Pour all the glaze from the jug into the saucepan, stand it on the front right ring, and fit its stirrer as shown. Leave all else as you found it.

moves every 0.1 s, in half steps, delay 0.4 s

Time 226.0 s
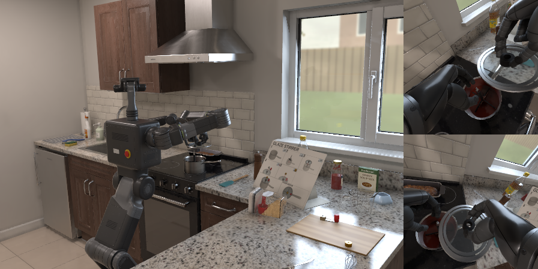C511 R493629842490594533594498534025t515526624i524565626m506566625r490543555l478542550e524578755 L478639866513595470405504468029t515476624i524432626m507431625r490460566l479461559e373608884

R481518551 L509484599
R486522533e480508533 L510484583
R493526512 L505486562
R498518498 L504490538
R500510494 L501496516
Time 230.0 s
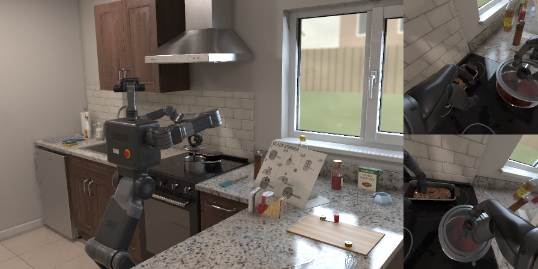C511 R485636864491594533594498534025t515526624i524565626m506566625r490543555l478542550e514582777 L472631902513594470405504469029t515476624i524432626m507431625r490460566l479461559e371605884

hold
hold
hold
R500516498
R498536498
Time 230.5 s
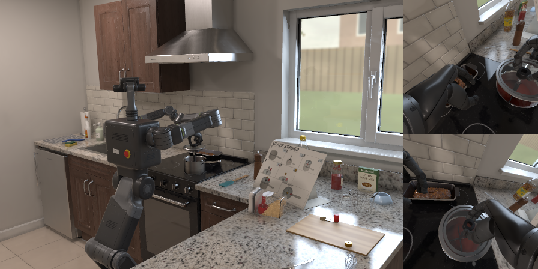C511 R485636864491594533594498534025t515526624i524565626m506566625r490543555l478542550e514582777 L472631902513594470405504469029t515476624i524432626m507431625r490460566l479461559e371605884

R498548498498498500500
R500544498
R502542496500500500500
R500538496e500518504
R500534496
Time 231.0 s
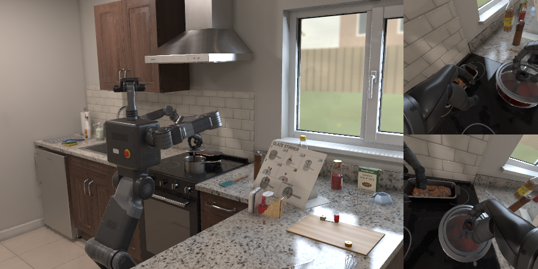C511 R484642864491594533594498534025t515526624i524565626m506566625r490543555l478542550e514584778 L472631902514594470405504469029t515476624i524432626m507431625r490460566l479461559e371605884

R500530496
R500524496
R500524496
R500514496
hold
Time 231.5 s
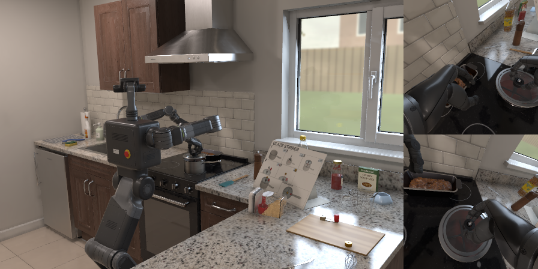C511 R485652864490594532594498534025t515526624i524565626m506566625r490543555l478542550e513590779 L472631902513594470405504469029t515476624i524432626m507431625r490460566l479461559e371605884

hold
hold
hold
hold
hold
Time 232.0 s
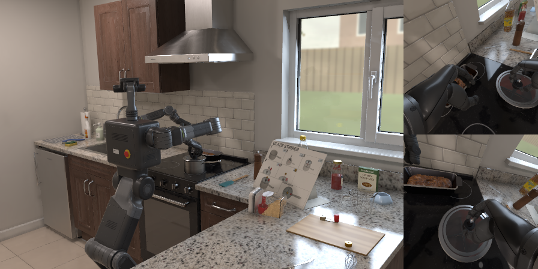C511 R485656864490594532594498534025t515526624i524565626m506566625r490543555l478542550e514593780 L472631902514594470405504469029t515476624i524432626m507431625r490460566l479461559e371605884

hold
hold
hold
hold
hold
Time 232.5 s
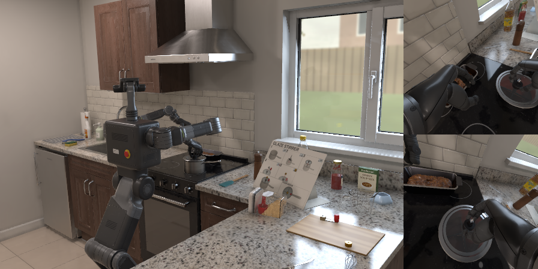C511 R485656864490594532594498534025t515526624i524565626m506566625r490543555l478542550e514593780 L472631902514594470405504469029t515476624i524432626m507431625r490460566l479461559e371605884

hold
hold
hold
hold
hold
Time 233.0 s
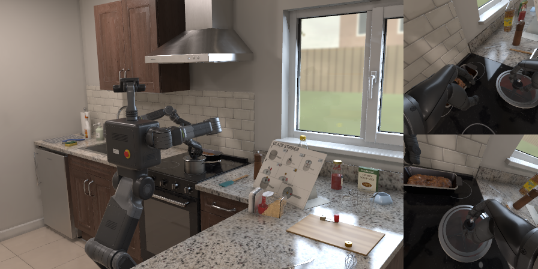C511 R485656864490594532594498534025t515526624i524565626m506566625r490543555l478542550e514593780 L472631902514594470405504469029t515476624i524432626m507431625r490460566l479461559e371605884

hold
hold
hold
hold
hold
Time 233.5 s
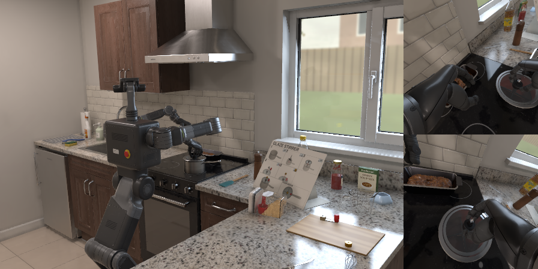C511 R485656864490594532594498534025t515526624i524565626m506566625r490543555l478542550e514593780 L472631902514594470405504469029t515476624i524432626m507431625r490460566l479461559e371605884

hold
hold
hold
hold
hold
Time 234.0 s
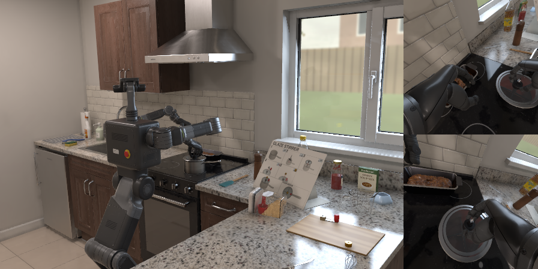C511 R485656864490594532594498534025t515526624i524565626m506566625r490543555l478542550e514593780 L472631902514594470405504469029t515476624i524432626m507431625r490460566l479461559e371605884

hold
hold
hold
hold
hold
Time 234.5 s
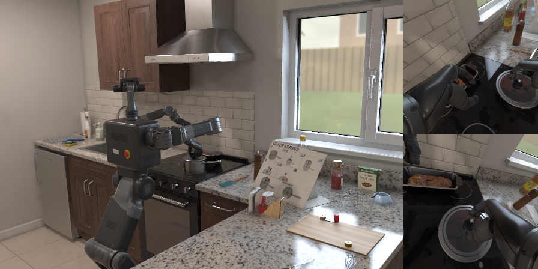C511 R485656864490594532594498534025t515526624i524565626m506566625r490543555l478542550e514593780 L472631902514594470405504469029t515476624i524432626m507431625r490460566l479461559e371605884

R500502498t502514497i498492498m501494498
Rt501505499i499497499m500498499
Rt500499500i500501500m500501500 L500496496
Ri500501500m499501500
Rt499499500i500502500m500502500
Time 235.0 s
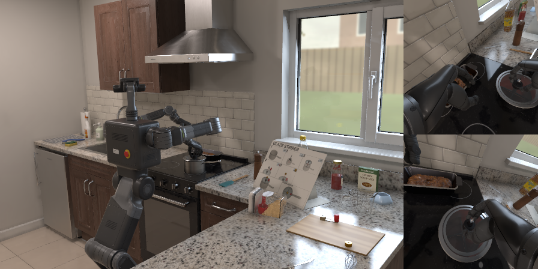C511 R485656864490594532594498534025t515526624i524565626m506566625r490543555l478542550e514593780 L472631902514594470405504469029t515476624i524432626m507431625r490460566l479461559e371605884

Rt500498500i500502500m500503500
Rt500495500i500507500m500507501r500499501l500499501
Rt500492500i500509500m500511501r500499502l501497503
R500498496t500495500i500507500m500512501r500499505l500499504
Rm501511501r500499504l500499503
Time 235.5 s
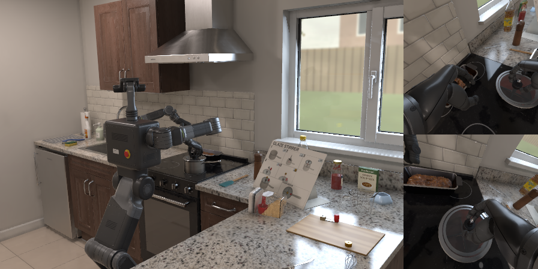C511 R485657864490594532594498534029t515524625i524568626m506567625r490543555l478542550e513593780 L472630902514594470405504469029t515476624i524432626m507431625r490460566l479461559e371605884

Rr500499506l501500506
Rr500499505
Ri500499500r500499505l501500504
Rm500501501r500500502
Rm500500501r500500501
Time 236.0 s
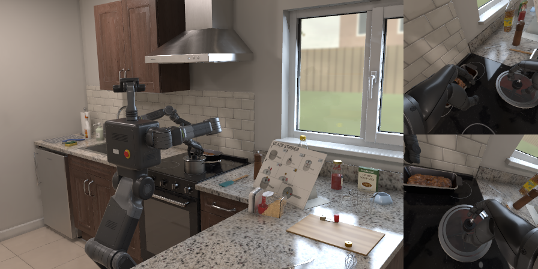C511 R485657864491594532594498534046t515517625i524577626m506580625r490541560l478540555e513593780 L472630902514594470405504469029t515476624i524432626m507431625r490460566l479461559e371605884

Rm499499501
R500494498m499498500 L498496496502498500500
R500472498 L485494485504490498500e470492502
R500446496m500497500 L469490472506482496500
R502422492m500497500e503456488 L454484458508472492500
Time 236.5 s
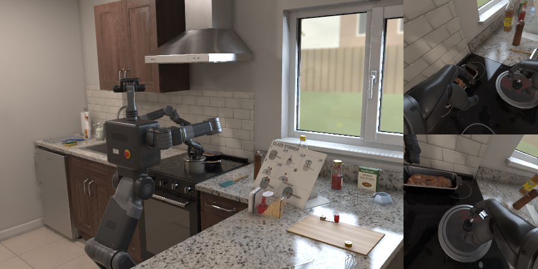C511 R485656864491594532594498534046t515517625i524576626m507581626r490540566l479539559e513593780 L472630902514594470405504469029t515476624i524432626m507431625r490460566l479461559e371605884

R509416484500500498500e507452478 L447484449509466490500
R526414463502498494500e520450455 L443482443509464490500
R545418440505496488500e532452432 L445480443509464490500
R558426425507496486500 L447480443509464490500
R564430421507496484500 L447482445509462490500
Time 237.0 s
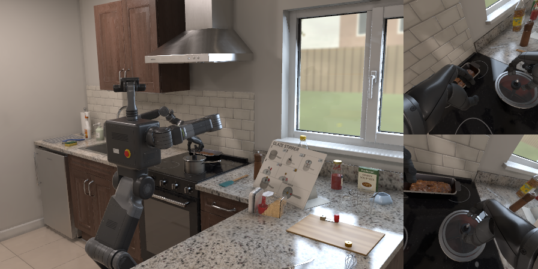C511 R485645863491594532594498534045t515517625i524576626m506577626r490540566l479539559e514588778 L466629897521595477411509455029t515476624i524432626m507431625r490460566l479461559e361604884

R564438417505496484500 L447482451509462490500
R564446417505496484500e530480391 L446482459509462490500
R567462413505494484500e524492385 L451482471508462492500
R569476410505494482500e521506377 L459482488510462493500
R571488410507496482500 L469484512510464493500
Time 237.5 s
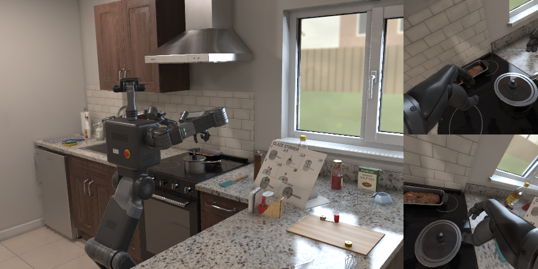C511 R498626848500593537592486537044t515517625i524576626m506577626r490540566l479539559e521577760 L452624884535594495432521430029t515476624i524432626m507431625r490460566l479461559e343602882

R567496415507496484500 L480486535508466492500
R554500431505496486500 L488488541506472494500
R539500448503498488500 L492490536504480496500
R519498473 L495494522502488498500
R507498490
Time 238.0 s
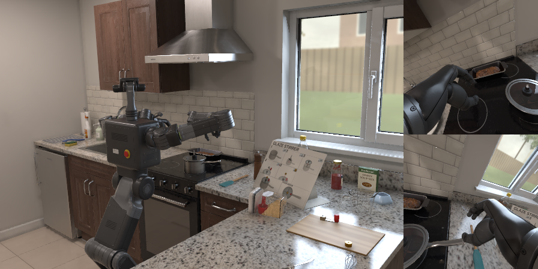C511 R516619826512590542587470539044t515517625i524576626m506577626r490540566l479539559e528577730 L441620882541590515460533414029t515476624i524432626m507431625r490460566l479461559e338601880

R500498500500500500500
hold
hold
hold
hold
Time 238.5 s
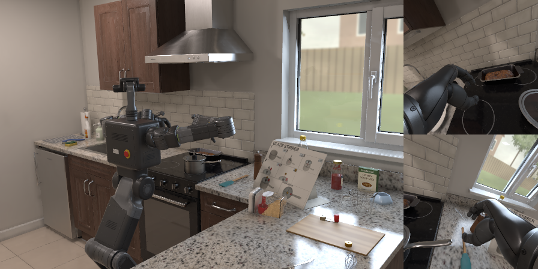C511 R523619817517588544584464540044t515517625i524576626m506577626r490540566l479539559e527583714 L440618889541588523472536411029t515476624i524432626m507431625r490460566l479461559e340602881

hold
hold
hold
hold
hold
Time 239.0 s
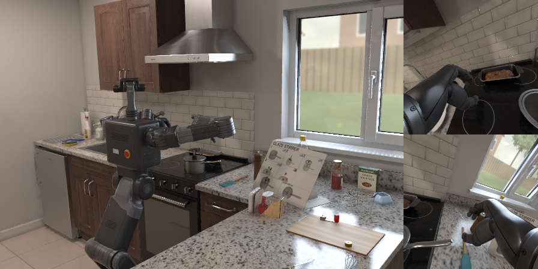C511 R523619817517588544584464540044t515517625i524576626m506577626r490540566l479539559e527583714 L440619889541588523472536411029t515476624i524432626m507431625r490460566l479461559e340602881

hold
hold
hold
hold
B500498498
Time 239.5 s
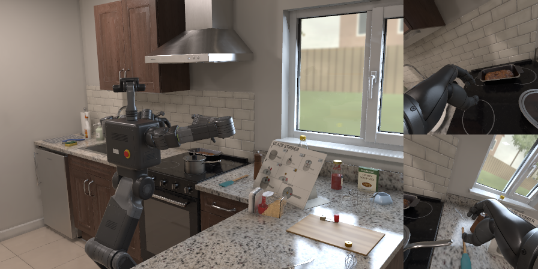C511 R523619817517588544584464540044t515517625i524576626m506577626r490540566l479539559e527583714 L440619889541588523472536411029t515476624i524432626m507431625r490460566l479461559e340602881

B500489488
B500475473
B500462459
B499452448
B498448444
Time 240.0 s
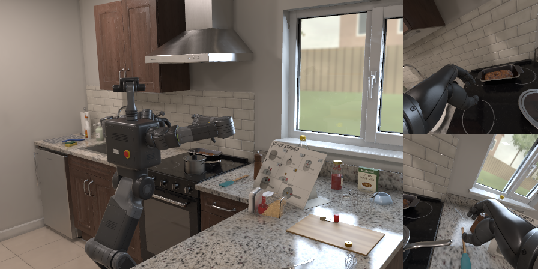C511 R524619816517588544584464540044t515517625i524576626m506577626r490540566l479539559e528583713 L441619889541588523472536411029t515476624i524432626m507431625r490460566l479461559e340602881

B498448444
B499453450
B500464461
B500478475
B501490488
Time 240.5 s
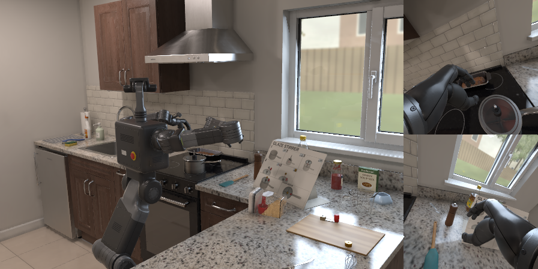C511 R548619779524588540590464525044t515517625i524576626m506577626r490540566l479539559e532583681 L478619864544588516457536417029t515476624i524432626m507431625r490460566l479461559e374602876

B505492492
B513484486
B521472476
B528460467
B534452460
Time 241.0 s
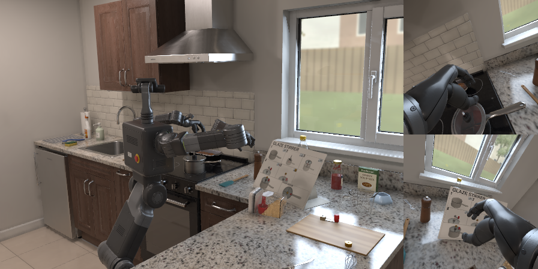C511 R558619756528588538592464516044t515517625i524576626m506577626r490540566l479539559e534583657 L497618848546588511449536422029t515476624i524432626m507431625r490460566l479461559e397602868

B537448457
B537447456
B534450459
B532455461
B527462467
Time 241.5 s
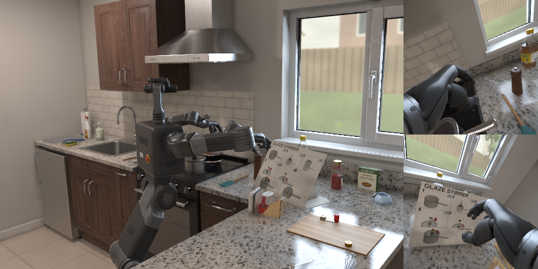C511 R581619733532588534593464505044t515517625i524576626m506577626r490540566l479539559e543583638 L530618831547588506441536428029t515476624i524432626m507431625r490460566l479461559e430602863

B520472476
B513482485
hold
hold
hold
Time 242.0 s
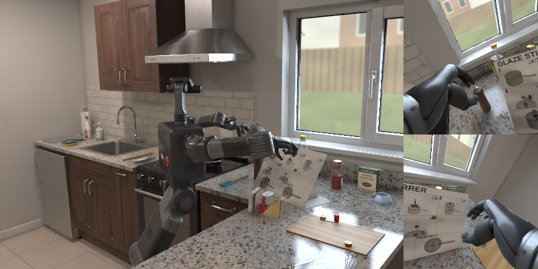C511 R605619701536588530593464493044t515517625i524576626m506577626r490540566l479539559e556583612 L569619805547588500431536437029t515476624i524432626m507431625r490460566l479461559e474602850

hold
hold
hold
hold
hold
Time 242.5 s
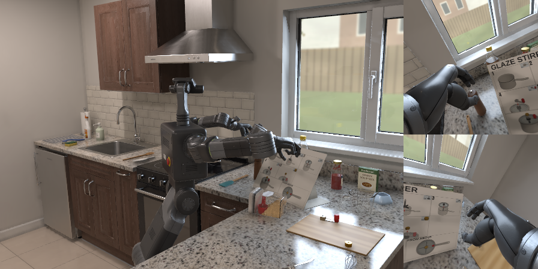C511 R606618698537588529593464492044t515517625i524576626m506577626r490540566l479539559e558583607 L571618803547588498431536438029t515476624i524432626m507431625r490460566l479461559e481602847

hold
hold
hold
hold
hold
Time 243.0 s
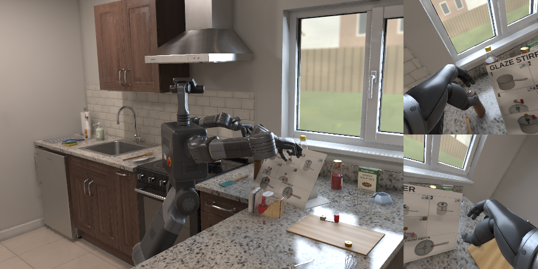C511 R607619697537588529593464491044t515517625i524576626m506577626r490540566l479539559e558583607 L573619802547588499430536438029t515476624i524432626m507431625r490460566l479461559e482602846

hold
hold
hold
hold
hold
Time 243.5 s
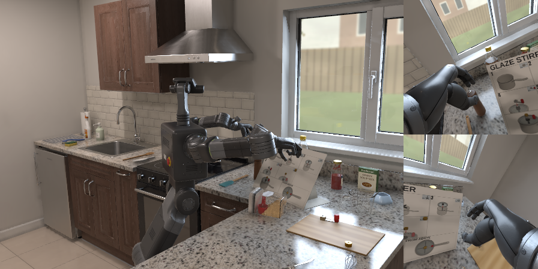C511 R607619697537588529593464491044t515517625i524576626m506577626r490540566l479539559e558583607 L573619802547588499430536438029t515476624i524432626m507431625r490460566l479461559e482602847

hold
hold
hold
hold
hold
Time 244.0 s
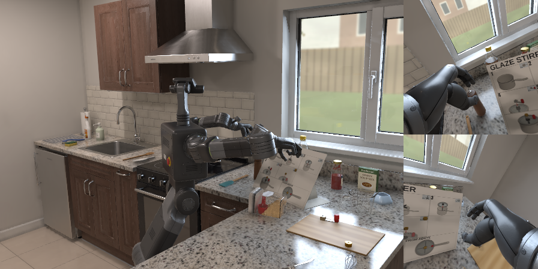C511 R607619697537588529593464491044t515517625i524576626m506577626r490540566l479539559e558583607 L573619802547588499430536438029t515476624i524432626m507431625r490460566l479461559e482602847

hold
hold
hold
hold
hold
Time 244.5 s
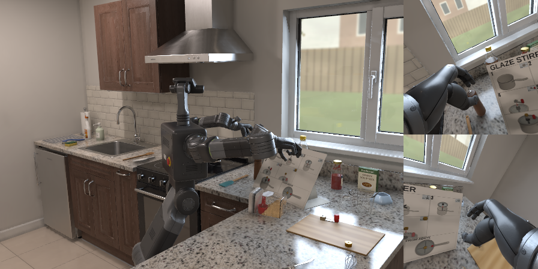C511 R607619697537588529593464491044t515517625i524576626m506577626r490540566l479539559e558583607 L573619802547588499430536438029t515476624i524432626m507431625r490460566l479461559e482602847

hold
hold
hold
hold
hold
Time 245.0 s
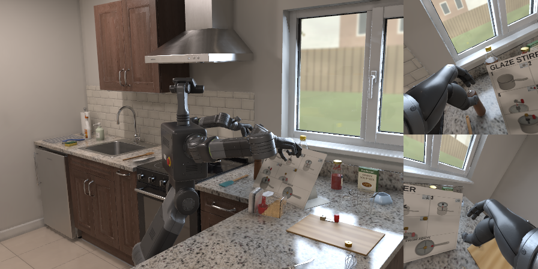C511 R607619697537588529593464491044t515517625i524576626m506577626r490540566l479539559e558583607 L573619802547588499430536438029t515476624i524432626m507431625r490460566l479461559e482602847

hold
R515512481502498504500t500498500i500503500m500502500
R532528462502496508500t500495500i500506500m500505500
R549546443503494512500
R558552435505492514500
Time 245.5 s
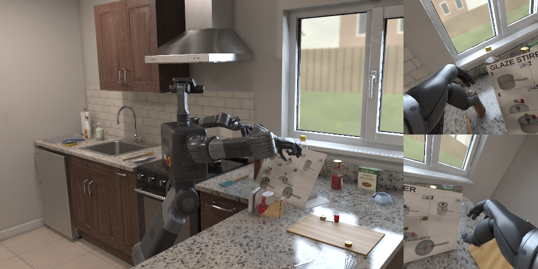C511 R607619697537588529593464491044t515517625i524576626m506577626r490540566l479539559e558583607 L573619802547588499430536438029t515476624i524432626m507431625r490460566l479461559e482602847

R564558427505492516500
R564556427505490516500
R566558427505490514500
R566556427505492514500e488508491
R564558427505492516500e500504500
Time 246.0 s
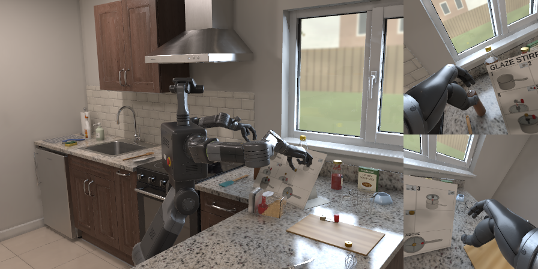C511 R618629686527591533596473495054t515513625i524582626m506581626r490540566l479539559e551589599 L573619802547588499430536438029t515476624i524432626m507431625r490460566l479461559e482602847

R566556427505492516500e512504509
R566560429505492514500e519504515
R564560431505492514500
R555564437503492512500
R547566448501494510500
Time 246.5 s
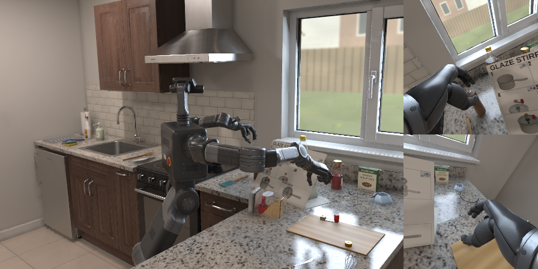C511 R634644667510592538599488502054t515513625i524582626m506581626r490540566l479539559e547593595 L573619802547588499430536438029t515476624i524432626m507431625r490460566l479461559e482602847

R528562469502498506500
R509550488
R498528500
R496508502
R496498502
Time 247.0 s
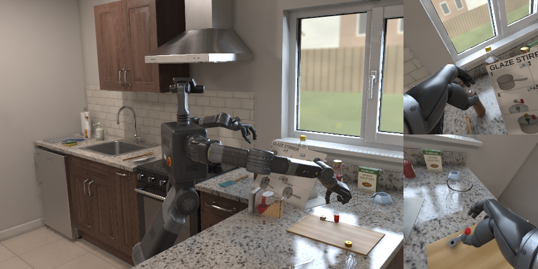C511 R648661652497591542600500508054t515513625i524582626m506581626r490540566l479539559e554597601 L573619802547588499430536438029t515476624i524432626m507431625r490460566l479461559e482602847

hold
hold
hold
hold
R498496504
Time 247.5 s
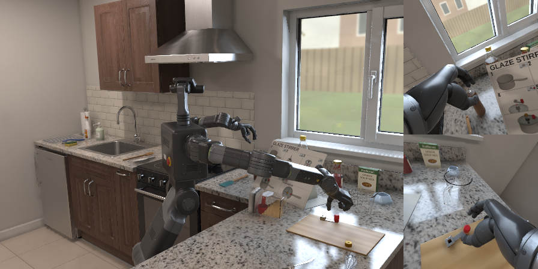C511 R649667651497591542600500508054t515513625i524582626m506581626r490540566l479539559e556601603 L573619802547588499430536438029t515476624i524432626m507431625r490460566l479461559e482602847

hold
hold
hold
hold
hold
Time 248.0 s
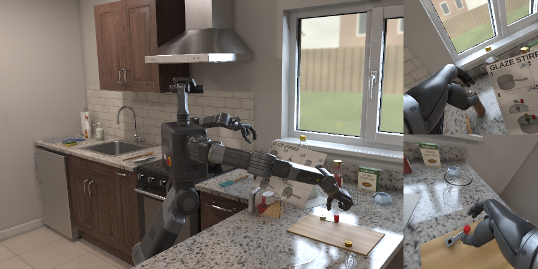C511 R649667651497591542600500508054t515513625i524582626m506581626r490540566l479539559e556600603 L573619802547588499430536438029t515476624i524432626m507431625r490460566l479461559e482602847

hold
hold
hold
hold
hold
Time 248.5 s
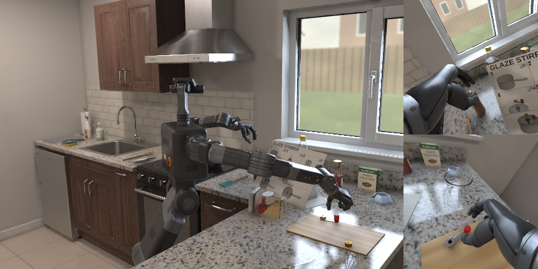C511 R649667651497591542600500508054t515513625i524582626m506581626r490540566l479539559e556600603 L573619802547588499430536438029t515476624i524432626m507431625r490460566l479461559e482602847

hold
hold
hold
hold
hold
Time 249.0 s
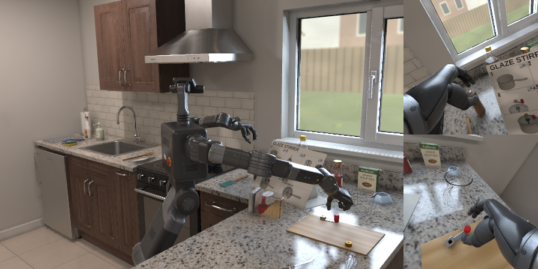C511 R649667651497591542600500508054t515513625i524582626m506581626r490540566l479539559e556600603 L573619802547588499430536438029t515476624i524432626m507431625r490460566l479461559e482602847

hold
hold
hold
hold
hold
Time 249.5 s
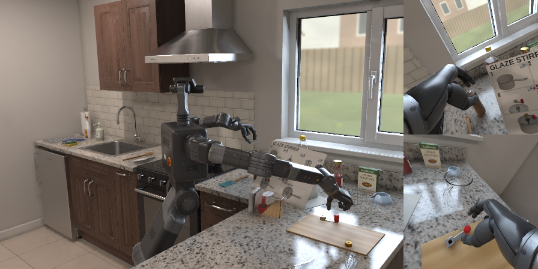C511 R649667651497591542600500508054t515513625i524582626m506581626r490540566l479539559e556600603 L573619802547588499430536438029t515476624i524432626m507431625r490460566l479461559e482602847

hold
hold
hold
hold
hold
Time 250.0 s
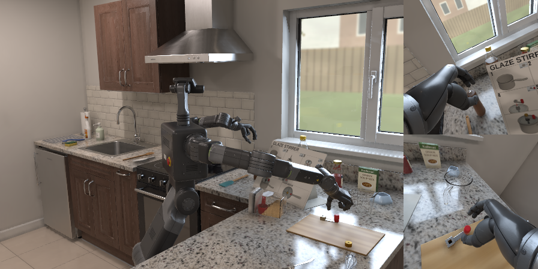C511 R649667651497591542600500508054t515513625i524582626m506581626r490540566l479539559e556600603 L573619802547588499430536438029t515476624i524432626m507431625r490460566l479461559e482602847

hold
hold
hold
hold
hold
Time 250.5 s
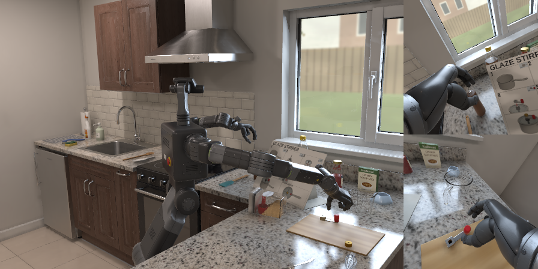C511 R649667651497591542600500508054t515513625i524582626m506581626r490540566l479539559e556600603 L573619802547588499430536438029t515476624i524432626m507431625r490460566l479461559e482602847

hold
R498518500t500505500i500496500m500496500
R500538502t500506500i500495500m500494500
R500546502t500506500i500495500
R498540500t500505500i500494500m500494500
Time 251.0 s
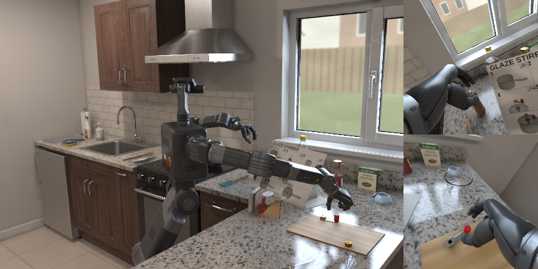C511 R649667651497591542600500508054t515513625i524582626m506581626r490540566l479539559e556600603 L573619802547588499430536438029t515476624i524432626m507431625r490460566l479461559e482602847

R498524500t500504500i500494500m500494500
Rt500504500i500493500m500494500
Rt500504500i500493500m500494500
Rt500505500i500493500m500494500
Rt500505500i500493500m500494500
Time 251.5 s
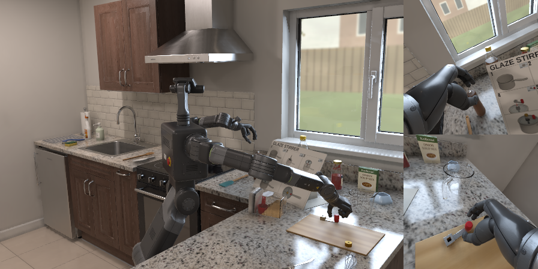C511 R649676651496591542600500508040t515520625i524574626m506574626r490540566l479539559e558604604 L573619802547588499430536438029t515476624i524432626m507431625r490460566l479461559e482602847

R498498500t500505500i500493500m500494500
Rt500505500i500493500m500494500
Rt500505499i500493499m500494499
Rt500501499i500493499m500499499
Rt500503499i500498499m500498499
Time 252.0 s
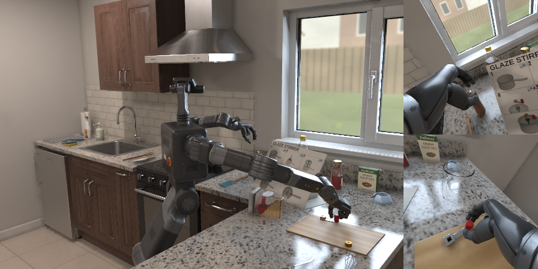C511 R649677652497591542600500508023t515526625i524563626m506564626r490540566l479539559e558605605 L573619802547588499430536438029t515476624i524432626m507431625r490460566l479461559e482602847

Rt501508498i499498499m500496498r500500499l500500499
Rt501513497i499497498m500494498r500500497l500500497
Rt501511498i499496499m500495498
Rr500500497l501500497
Rr500500497l501501498
